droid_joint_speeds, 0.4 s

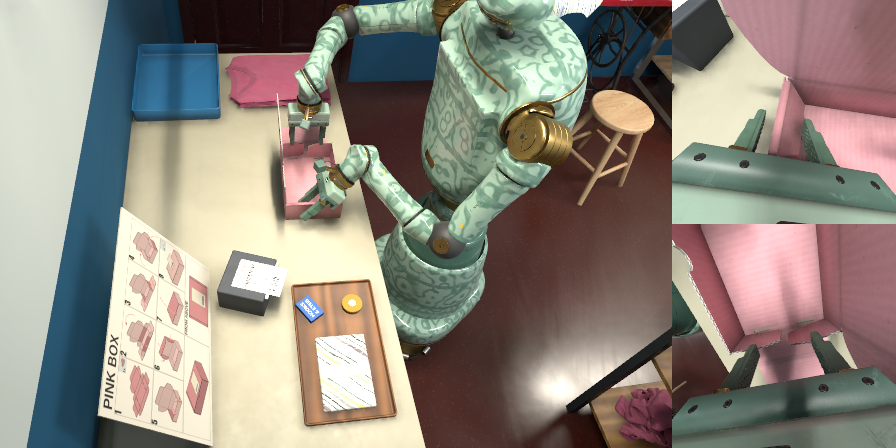R joints 70 39 -77 104 104 -110 15, 459 -173 73, 0 0 -100, 99 -12 0, 72. L joints 32 10 -55 102 20 -103 76, 510 48 38, 70 6 -72, -11 -98 -19, 50. Torso joints 325. Base. Camera 745 896 1123, -22 -57 -79, -97 24 10

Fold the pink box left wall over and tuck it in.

[0.00, 0.00, 0.00, -0.01, 0.00, 0.00, -0.01, 0.34, 0.00, 0.01, 0.00, 0.01, 0.00, 0.02, -0.01, 0.85, 0.000, 0.000, 0.000, 0.000]
